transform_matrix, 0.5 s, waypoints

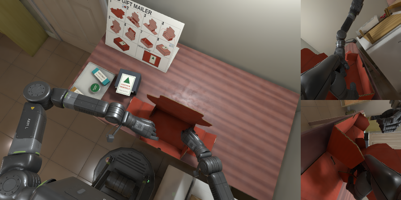R 469 -245 928, 69 0 -72, 0 100 0, 0, tips 17 37 106, 19 51 107, 7 45 63, -10 43 56, -22 41 51. L 349 -64 989, 2 -32 -95, -3 95 -33, 26, tips 16 -18 106, 16 -75 107, 6 -43 74, -10 -40 66, -22 -39 60. Base. Camera 273 -99 1870, 26 12 -96, 44 -90 1
right matrix: -0.721 0.001 0.693 0.469 0.003 1.000 0.001 -0.245 -0.693 0.003 -0.721 0.928; gripper: 0.000; thumb: 0.017 0.037 0.106; index: 0.019 0.051 0.107; middle: 0.007 0.045 0.063; ring: -0.010 0.043 0.056; little: -0.022 0.041 0.051
left matrix: -0.999 -0.029 0.017 0.349 -0.033 0.945 -0.325 -0.064 -0.006 -0.325 -0.946 0.989; gripper: 0.026; thumb: 0.016 -0.018 0.106; index: 0.016 -0.075 0.107; middle: 0.006 -0.043 0.074; ring: -0.010 -0.040 0.066; little: -0.022 -0.039 0.060
base: 0.000 0.000 0.000

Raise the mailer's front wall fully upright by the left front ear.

right matrix: -0.733 0.006 0.680 0.470 0.001 1.000 -0.008 -0.246 -0.680 -0.005 -0.733 0.918; thumb: 0.021 0.060 0.090; index: 0.024 0.030 0.089; little: -0.021 0.041 0.051
left matrix: -0.999 -0.029 0.016 0.353 -0.033 0.945 -0.325 -0.066 -0.006 -0.325 -0.946 0.973; index: 0.016 -0.076 0.107; middle: 0.006 -0.043 0.075; ring: -0.011 -0.040 0.066; little: -0.021 -0.039 0.060
base: 0.000 -0.001 0.000
